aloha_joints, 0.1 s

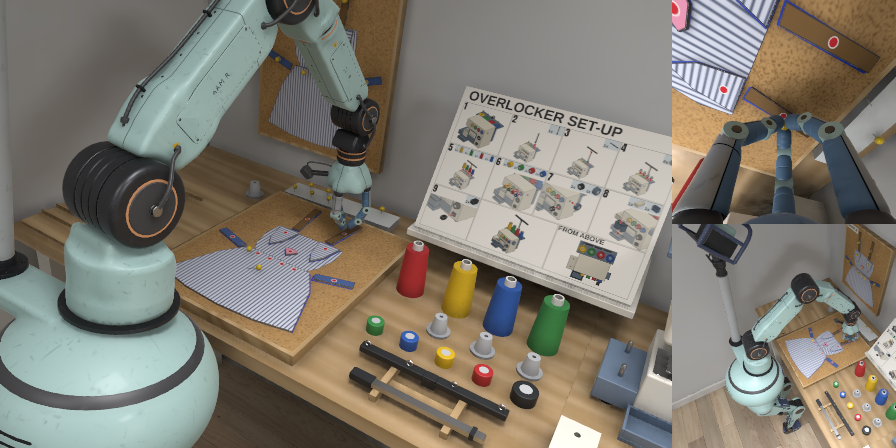R joints 8 34 99 2 36 -7, 499 -71 33, 4 0 -100, 100 -3 4, 4, tips 0 -9 145, 9 5 146, -9 6 146. Torso joints 262. Base. Camera -525 -574 668, 78 40 -49, 50 -86 9
[0.136, 0.598, 1.734, 0.038, 0.626, -0.131, 0.03, 0.000, -0.009, 0.145, 0.009, 0.005, 0.146, -0.009, 0.006, 0.146, 0.262, 0.000, 0.000, 0.000]

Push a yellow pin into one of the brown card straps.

[0.136, 0.613, 1.738, 0.039, 0.605, -0.132, 0.03, 0.000, 0.006, 0.138, -0.012, -0.005, 0.132, 0.011, -0.005, 0.133, 0.262, 0.000, 0.000, 0.000]
